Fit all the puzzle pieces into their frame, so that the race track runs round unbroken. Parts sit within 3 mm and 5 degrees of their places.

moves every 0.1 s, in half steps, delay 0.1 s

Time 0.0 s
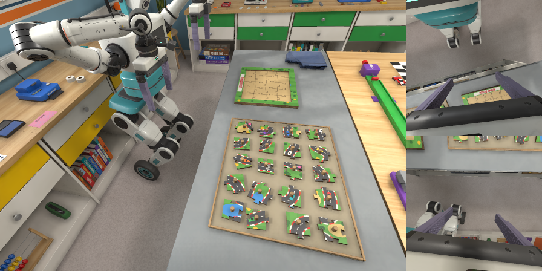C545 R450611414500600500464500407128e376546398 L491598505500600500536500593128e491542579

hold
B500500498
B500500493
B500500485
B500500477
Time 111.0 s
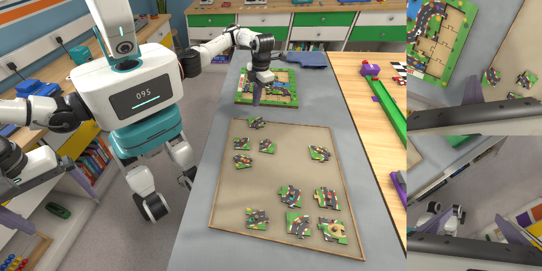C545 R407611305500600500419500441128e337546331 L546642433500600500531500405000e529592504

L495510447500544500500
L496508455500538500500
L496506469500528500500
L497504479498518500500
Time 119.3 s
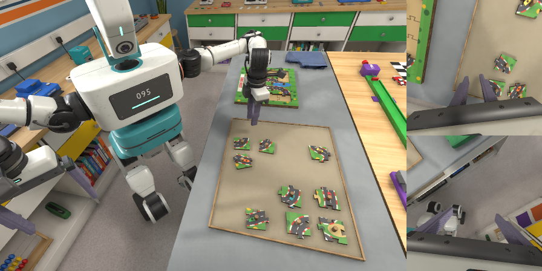C545 R407611305500600500419500441128e337546331 L537644407501600500515500401032e548593479

L461510430498538500500
L474510452498526500500
L482510471498516502500
L490508485
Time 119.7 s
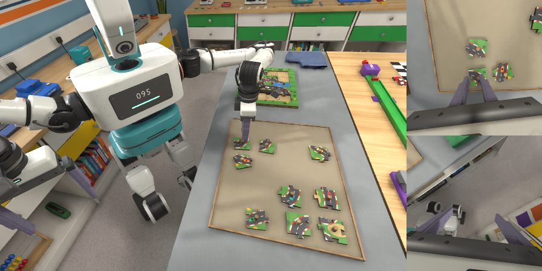C545 R407611304500600500419500441128e337546331 L528645391500600501486501401032e554596458

L497504494498502500500
hold
hold
L500500500500500500500
hold
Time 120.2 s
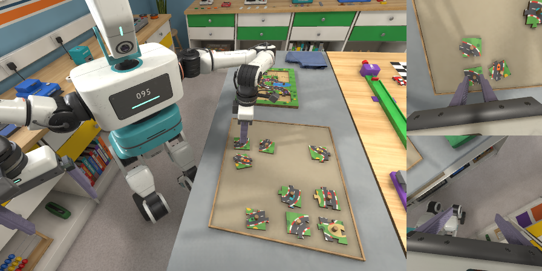C545 R407611305500600500419500441128e337546331 L526646389500600500482500402032e555597456

hold
L498516500
L496532499
L498530500
L500520500502500500468
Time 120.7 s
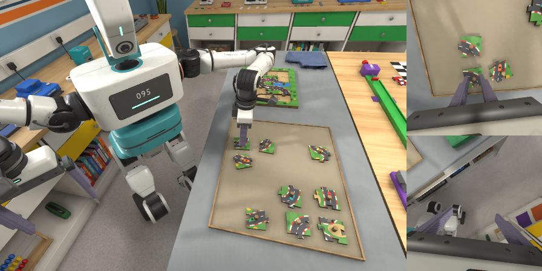C545 R407611305500600500419500441128e337546331 L526651389500600500482500402032e555598457

L500510500
L500504500500500500500
hold
hold
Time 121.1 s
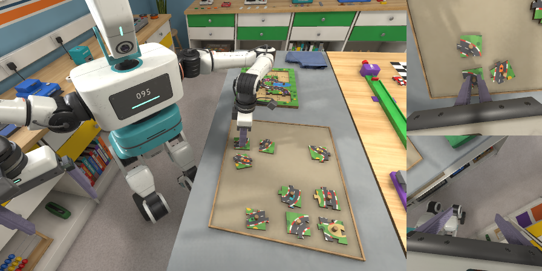C545 R407611305500600500419500441128e337546331 L526653389500600500482500402011e555599456

hold
L500496500
L500484500
L500472502
L507466509
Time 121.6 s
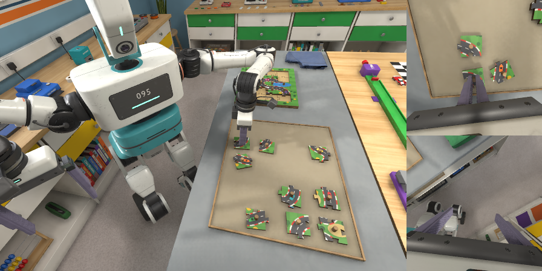C545 R407611305500600500419500441128e337546331 L526651389500600500482500402010e555598456

L518466519
L533470537500502500500
L547476555
L563484573500502500500
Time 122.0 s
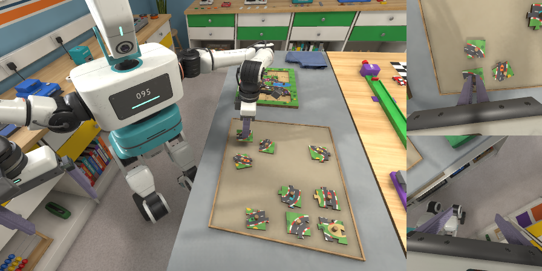C545 R407611304500600500419500441128e337546331 L530644393500600500481500402010e554596462

L573492585
L578496591502504500500
L578500591
L579500589500502498500
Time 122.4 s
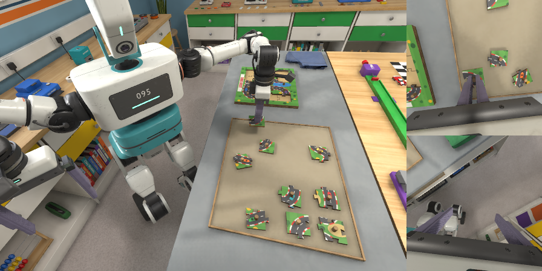C545 R407611305500600500419500441128e337546331 L546642411499600500479500402010e545592484

L578500591500504498500e451490564
L578500591
L579500589500504498500
L579500589
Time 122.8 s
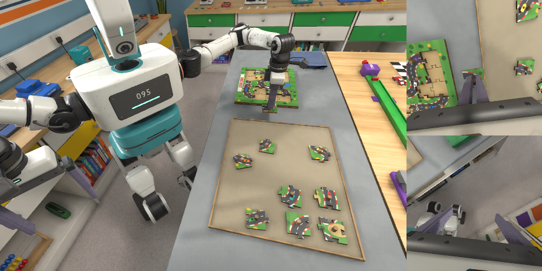C545 R407611305500600500419500442128e337546331 L563642432499600499478499403010e534589499

L577502589502502498500
L570504580502502498500
L560508567502504498500
L544514548e498502502
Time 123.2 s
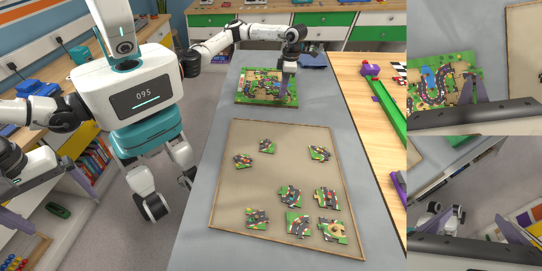C545 R407611305500600500419500441128e337546331 L580642451499600500476500403010e529587504

L530520532e497508504
L518524517
L507524505
L502520502
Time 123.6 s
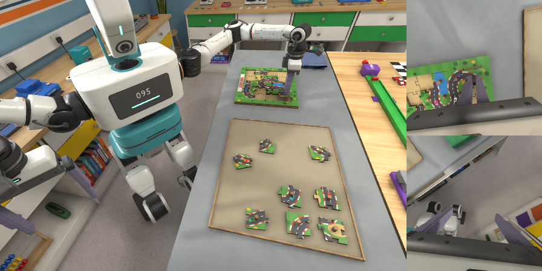C545 R407611305500600500419500441128e337545331 L587646459500600500474500403010e528588504

L500512500
hold
hold
hold
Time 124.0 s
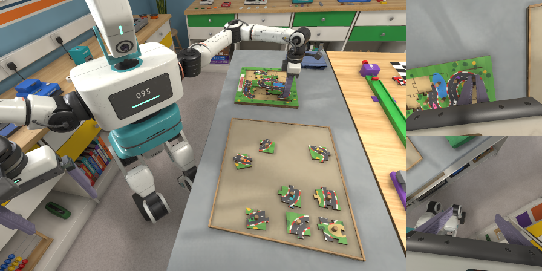C545 R407611305500600500419500441128e337545331 L588649459500600501474501403010e528588504

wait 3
L498502500
L498506500
L500510500
L500514500
L500516500
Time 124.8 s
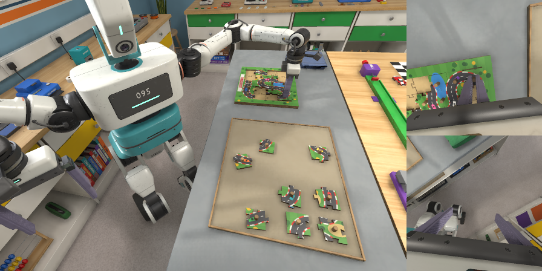C545 R407611305500600500419500441128e337545331 L587651459500600501474501403010e528587505

hold
L500502500
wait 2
L500502500498500500522
hold
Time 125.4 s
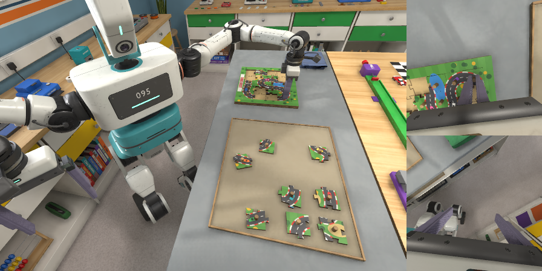C545 R407611305500600500419500441128e337545331 L587652459500600501474501403010e528587505

L500502500500500500500
hold
hold
hold
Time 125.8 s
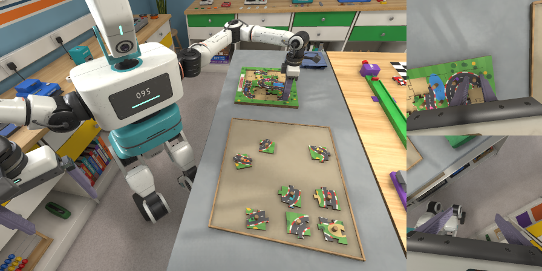C545 R407611305500600500419500441128e337545331 L587653459500600500474500403032e528587505

L500492500
L500480500
L499472492498500500500
L495470477
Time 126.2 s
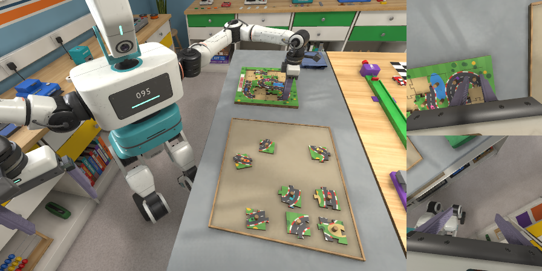C545 R407611305500600500419500441128e337545331 L587651459500600500474500403032e528587505

L490476454
L485482431
L480486410
L476490396
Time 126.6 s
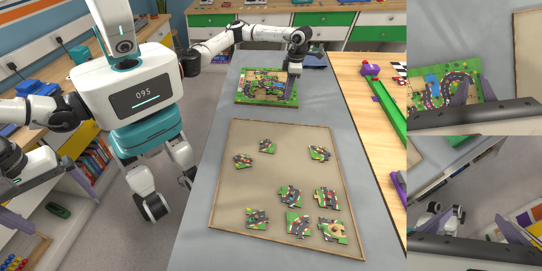C545 R407611305500600500419500441128e337545331 L585645450500600499474499403032e531588502

L473494387
L473498387
L473500387
L473502387
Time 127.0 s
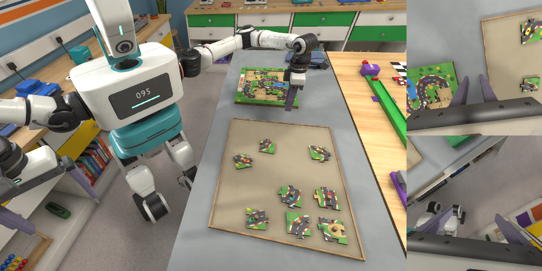C545 R407611305500600500419500441128e337545331 L579643425500600500474500403032e542591489

L473500385
L475500386
L475500386
L473500385
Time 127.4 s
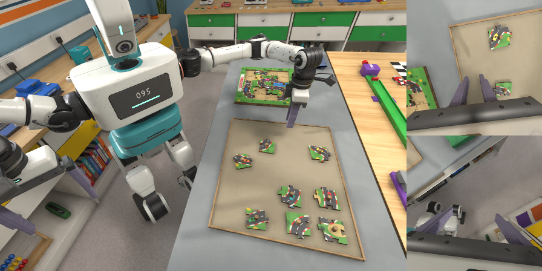C545 R407611305500600500419500441128e337545331 L573644400500600500474500403032e552595469

L473500385e516504399
L475500388e508500394
L475500386e500496393
L473500385
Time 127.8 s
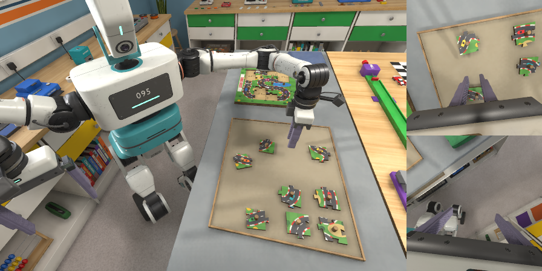C545 R407611305500600500419500442128e337546331 L567644374500600500474500403032e555596445

L473500387
L473500387
L476502394
L478506406
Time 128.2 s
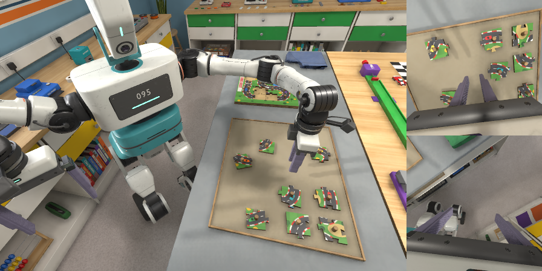C545 R407611305500600500419500441128e337546331 L561644349500600500474500403032e551595421

L486510427
L491510450
L496510469
L498508484
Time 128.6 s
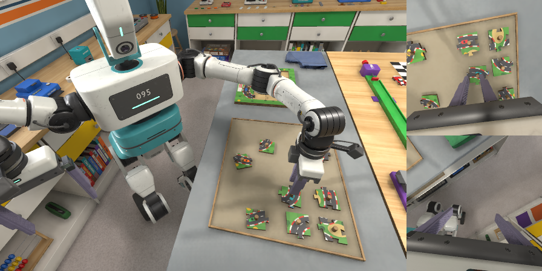C545 R407611304500600500419500441128e337546331 L557645332500600500474500403032e544593404

hold
L500502498
hold
hold
hold
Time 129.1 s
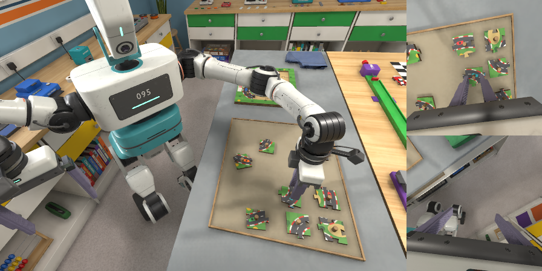C545 R407611305500600500419500441128e337546331 L557646330500600499474500403032e543593402

L499518504
L499534506502500500500
L499532504
L500520500500500500468
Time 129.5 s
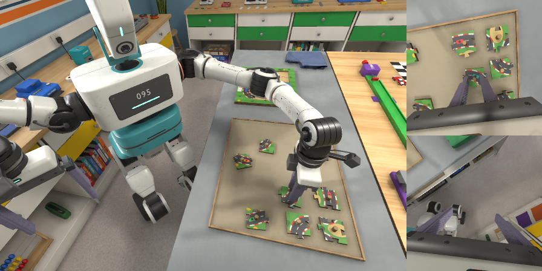C545 R407611305500600500419500441128e337546331 L557651331500600500474500403032e543595403

hold
L500502500
hold
hold
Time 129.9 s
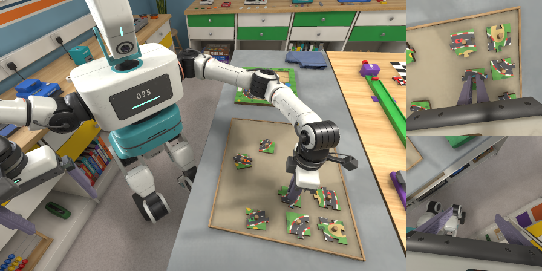C545 R407611305500600500419500441128e337546331 L557653331500600500474500403010e543597404

hold
L500498500
L500486500
L500472502
L503464510
L507464525
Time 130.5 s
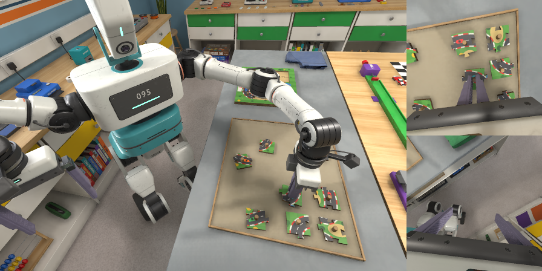C545 R407611305500600500419500441128e337546331 L557650331500600500474500403010e543595404

L512470548
L516476573
L523484596502498502500
L527492613502498502500e538494606
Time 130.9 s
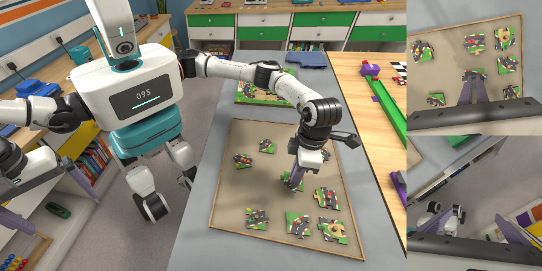C545 R407611304500600500419500441128e337546331 L559643341501600499474500403010e549594414

L528498619e531492617
L526500621502498502500
L526502621
L528500619502498500500
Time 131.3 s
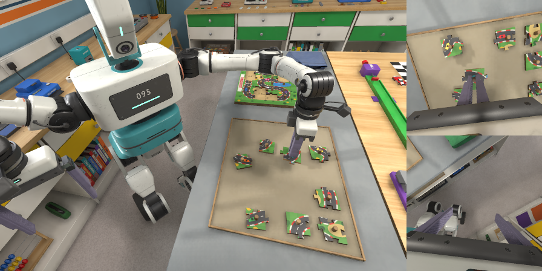C545 R407611305500600500419500441128e337546331 L565642367500600500476500403010e555593439

L528500619
L528500619
L528500619502498502500
L528500619
